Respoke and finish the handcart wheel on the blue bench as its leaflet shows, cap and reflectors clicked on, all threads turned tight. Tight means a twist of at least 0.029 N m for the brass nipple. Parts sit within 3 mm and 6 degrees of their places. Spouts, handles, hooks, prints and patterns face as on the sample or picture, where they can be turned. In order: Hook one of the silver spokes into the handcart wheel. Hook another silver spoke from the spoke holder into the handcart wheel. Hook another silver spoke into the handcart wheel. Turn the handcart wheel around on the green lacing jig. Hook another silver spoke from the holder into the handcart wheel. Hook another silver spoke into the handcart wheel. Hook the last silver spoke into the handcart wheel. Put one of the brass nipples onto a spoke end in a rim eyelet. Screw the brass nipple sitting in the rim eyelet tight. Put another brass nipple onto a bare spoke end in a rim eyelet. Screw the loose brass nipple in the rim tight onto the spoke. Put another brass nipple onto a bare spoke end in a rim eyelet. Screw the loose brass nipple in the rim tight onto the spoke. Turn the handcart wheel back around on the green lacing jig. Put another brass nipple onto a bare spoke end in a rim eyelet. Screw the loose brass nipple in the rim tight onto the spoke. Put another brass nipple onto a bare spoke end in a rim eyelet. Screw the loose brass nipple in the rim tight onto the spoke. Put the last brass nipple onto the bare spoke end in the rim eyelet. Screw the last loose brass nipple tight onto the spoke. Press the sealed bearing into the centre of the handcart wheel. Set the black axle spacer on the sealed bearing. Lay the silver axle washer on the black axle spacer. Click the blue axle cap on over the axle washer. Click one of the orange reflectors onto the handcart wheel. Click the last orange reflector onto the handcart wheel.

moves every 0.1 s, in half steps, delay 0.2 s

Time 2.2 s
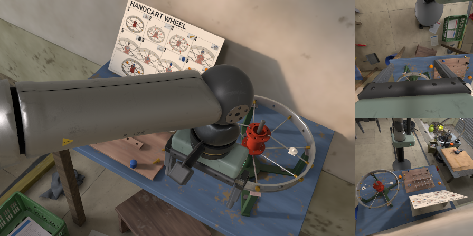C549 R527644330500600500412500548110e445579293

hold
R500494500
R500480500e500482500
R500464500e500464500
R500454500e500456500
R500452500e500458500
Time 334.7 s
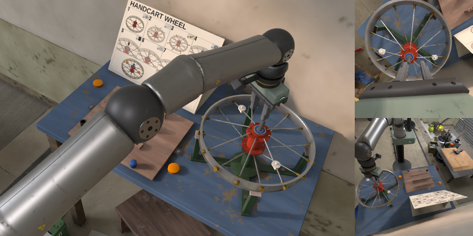C549 R573676410512599508447499585033e497618349

R395514520500494500500
R391520519500494500500
R391526519500494500500
R392530518500494500500
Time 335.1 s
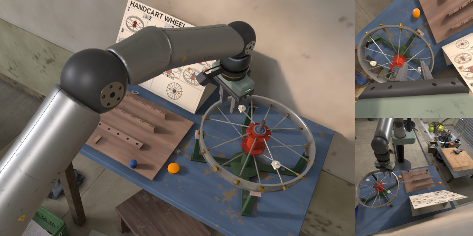C549 R551677414512599509443499582033e482601349

R394534519500494500500
R393534521500494500500
R393536521500494500500
R394538519500494500500
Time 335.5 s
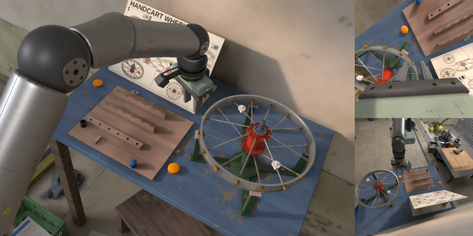C549 R527684419512599510439499579033e468592349

R397540519500494500500
R397542519500494500500
R397544519500494500500e446502518
R397544519501494498500e445506520
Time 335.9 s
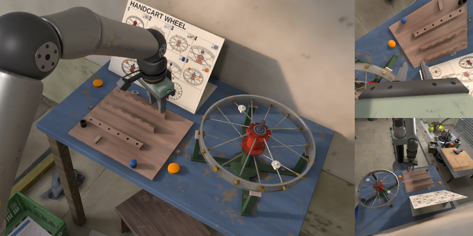C549 R504693424512599511435500576033e457589351

R397546522501494498500
R400546519500494500500
R400550519500496500500
R401552520500496500500
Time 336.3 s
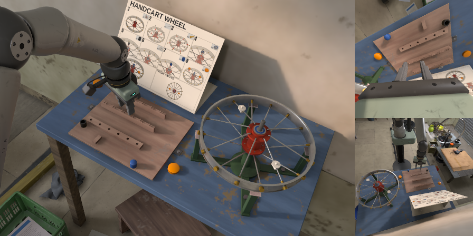C549 R481703429512599512432500573033e446590355

R403556521500494500500
R408558520500494500500
R421556518501496498500
R436550515501496498500
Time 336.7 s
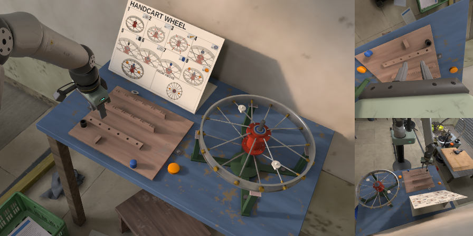C549 R459715433512599512429500570033e435595361

R458538510
R476526507
R489514504
hold
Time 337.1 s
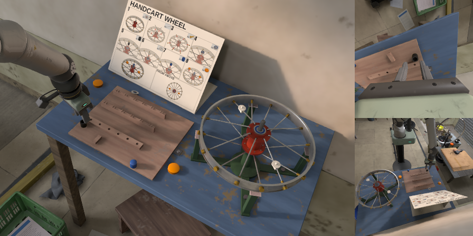C549 R447725436513598512428501569033e427602367

hold
hold
R503510500
R503522500
R504528501500500503500
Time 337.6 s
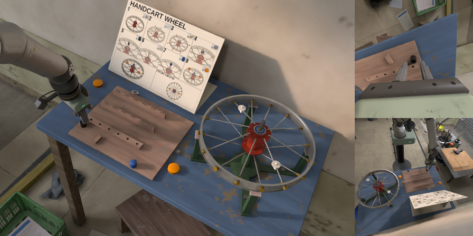C549 R446726437512598513427500569033e426603368

R503528503
R503522503
R500514503
hold
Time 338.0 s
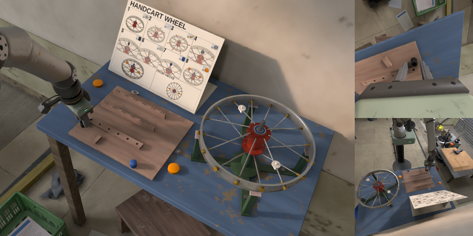C549 R447731437511599513427499569033e428607370

R502502501
R500500500500500500467
hold
hold
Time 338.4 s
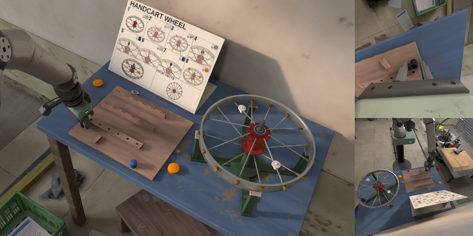C549 R447733437511599513427499569033e428608371

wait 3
R500494500
R504486498
R514472496
R528458492
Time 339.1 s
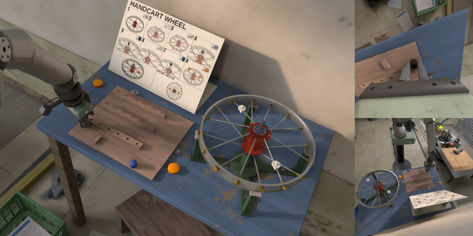C549 R447733437511599513427499569019e428608371

R547446487
R565440484
R583440480
R595442479
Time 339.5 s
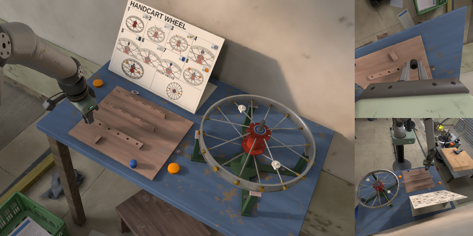C549 R453724435511599513427499569019e432601367

R600446479
R602450480
R602452480
R602452480
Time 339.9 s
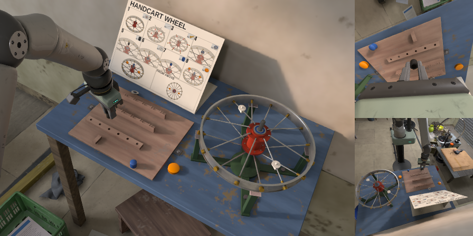C549 R473711431511599513427499569019e443594359

R603454478
R605454480
R606458478
R605458480
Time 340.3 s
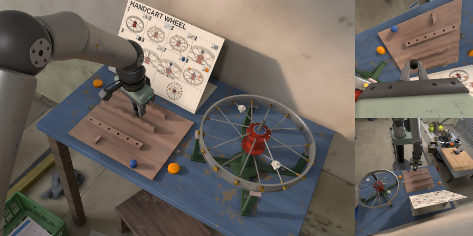C549 R496701426511599513427499569019e455590353

R605460480
R605462480
R607462479
R607462479
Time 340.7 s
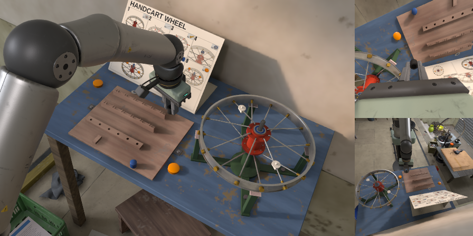C549 R519691420511599513427499569019e465590349

R607464479
R609466481
R609468478
R607472479
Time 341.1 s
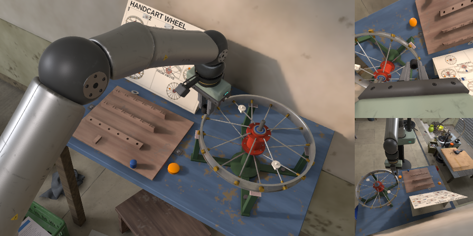C549 R543683415511599513427499569019e477595347

R602482480
R594492484
R574502486
R553510492
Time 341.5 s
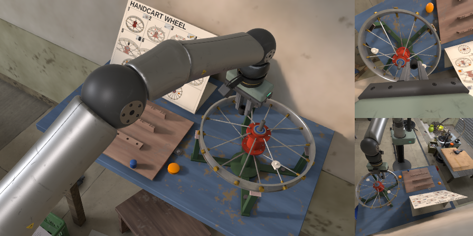C549 R567677410511599512427499569019e491607346

R529512496
R514512499
hold
hold
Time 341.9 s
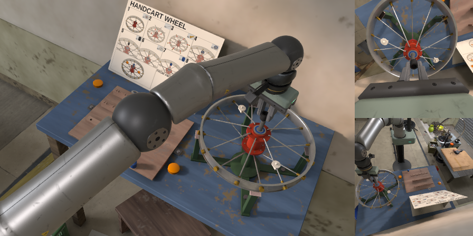C549 R579678408511599512427499569019e500620346

hold
R500500500
hold
R500502500
R498506499
R497510500500498500500
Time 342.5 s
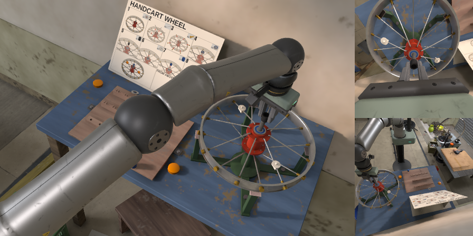C549 R580679408511599513427500569019e501621346

R499510502
R500512500
R500512500
R500510500
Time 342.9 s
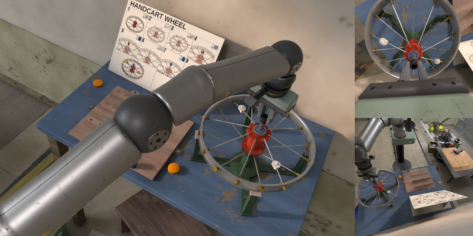C549 R580681408511599513427500568019e501620346

R500512500
R500512500
R500510500
R500510500
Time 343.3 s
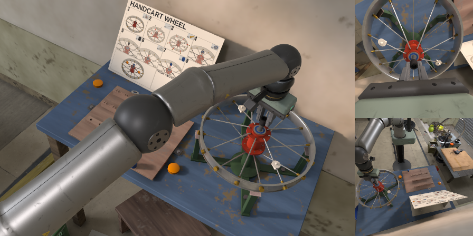C549 R580684408511599513427500568019e501621346

R500510500
R500512500
R500512500
R500512500
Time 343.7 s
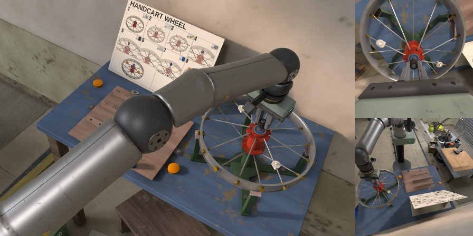C549 R580686408511599513427500568019e501621346

R498510499
R500510500
R500510500
R500510500
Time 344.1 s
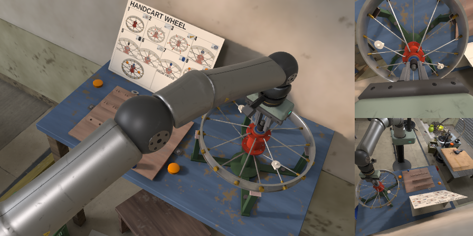C549 R579689407511599513427499568019e501621346

hold
hold
R500504500500500500511
hold
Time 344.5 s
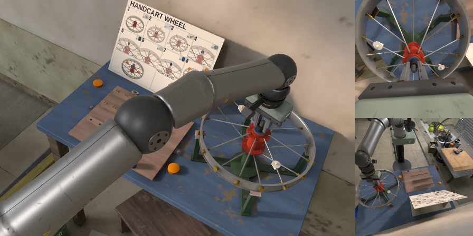C549 R579690408511599513427500568019e501621346

hold
hold
hold
hold
R501494498
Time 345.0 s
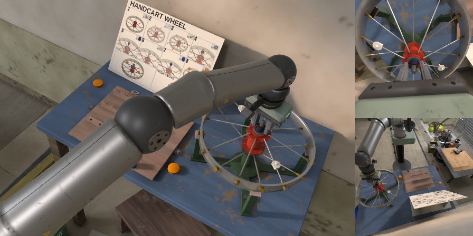C549 R579690408511599513427500568030e501621346

R500486500
R500474500
R495466503
R484458510
R469454522501498498510
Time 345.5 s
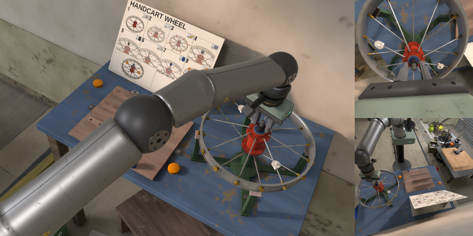C549 R579687408511599513427500568030e501621346

R448464535501496498500
R429478548501494498500
R416500558501494498500
R410518563501492498500
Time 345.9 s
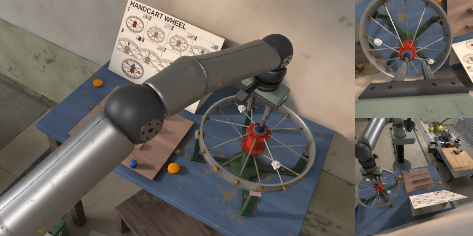C549 R573678412512598514426500567040e496614347

R407530563503492500500
R407534563503492500500
R410538563501494498500
R411542564501494498500
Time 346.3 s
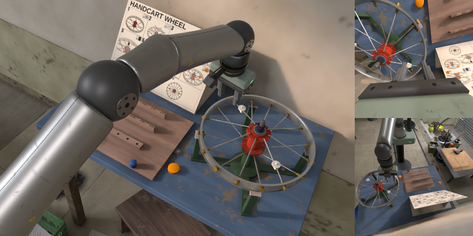C549 R553681426512598516422499563040e485608352

R411546561503492500500
R412548560503492500500
R414550561501494498500
R414554561501494498500
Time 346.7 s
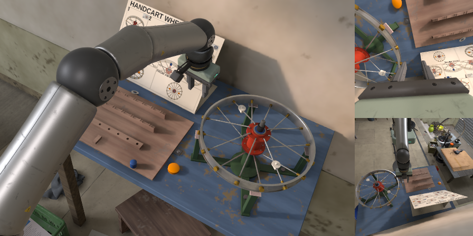C549 R534690440512598518419499558040e476608359

R414554561504494498500
R417554561504494498500
R418556559501494498500
R418560559501494498500
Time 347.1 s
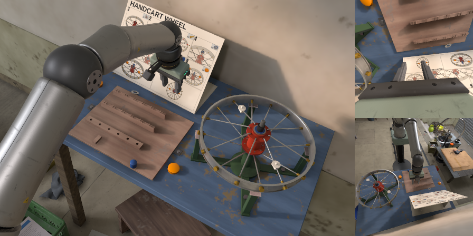C549 R514702454512597520416500555040e467614367

R421564559504494498500
R426564558504494498500
R438562550501494498500
R451556540
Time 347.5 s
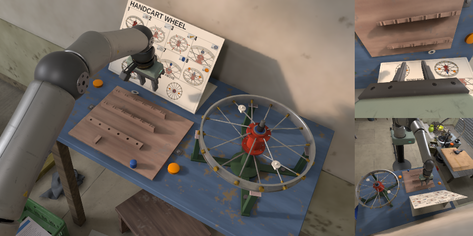C549 R496715468513597522414500551040e459626376

R467542530503498500500
R482528519
R491512508
hold
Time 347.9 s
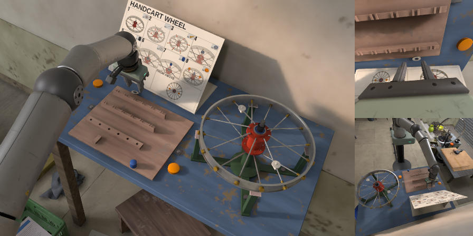C549 R485728477513596523412500548040e454642382

hold
R502500501
hold
R500500500
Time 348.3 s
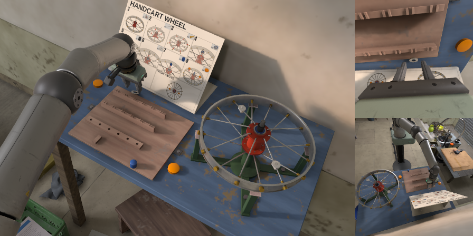C549 R484729479513596524412500548040e454644382

R500502500
R502510504
R503520505
R505526507
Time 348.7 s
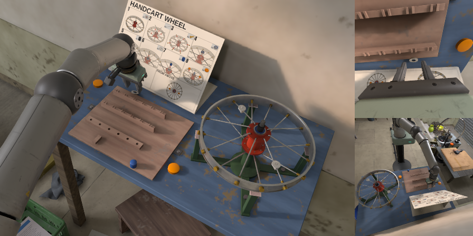C549 R484730479513596524412500548040e454644382

R505526509
R503522505
R502514504
R500508503
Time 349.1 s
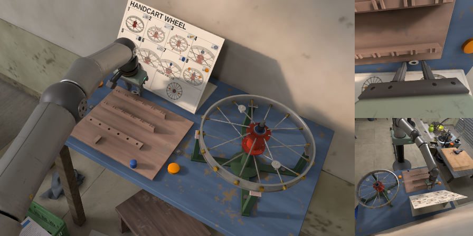C549 R485735480513596524412500548040e455652383

R500504500
hold
hold
R500500500499500502460
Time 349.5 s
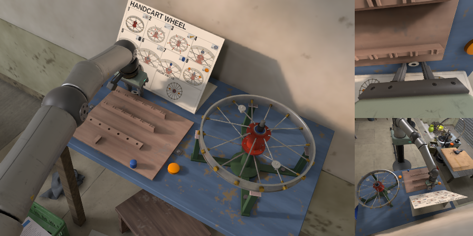C549 R486736481513596524412500548040e455655383

hold
hold
hold
hold
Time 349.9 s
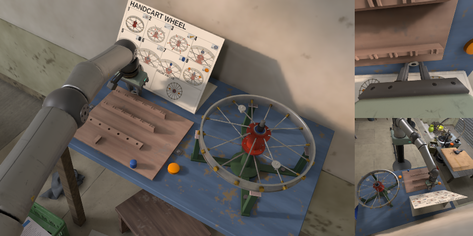C549 R486736481512596523412499548026e455656383

hold
R501494498
R501484496
R505466491501500498500
R511452483
R524436473503500497500
